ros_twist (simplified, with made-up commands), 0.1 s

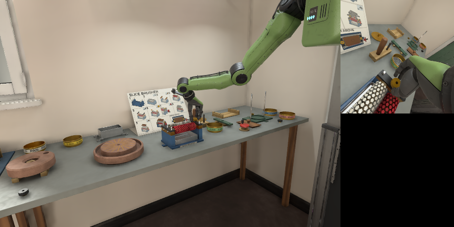R 418 -481 126, 4 5 -100, -80 -59 -6, 32, tips 13 25 124, 24 71 126, 6 71 126, -10 43 55. Base. Camera 627 600 438, -6 -97 -25, -100 8 -5

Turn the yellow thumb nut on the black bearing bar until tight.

twist: {linear: {x: -0.007, y: 0.003, z: 0.001}, angular: {x: -0.03, y: -0.14, z: 2.04}}
gripper: {position: 0.032}
thumb: {thumb_x: 0.000, thumb_y: 0.000, thumb_z: 0.000}
index: {index_x: 0.000, index_y: 0.000, index_z: 0.000}
middle: {middle_x: 0.000, middle_y: 0.000, middle_z: 0.000}
ring: {ring_x: 0.000, ring_y: 0.000, ring_z: 0.000}
cmd_vel: {linear: {x: 0.000, y: 0.000}, angular: {z: 0.00}}
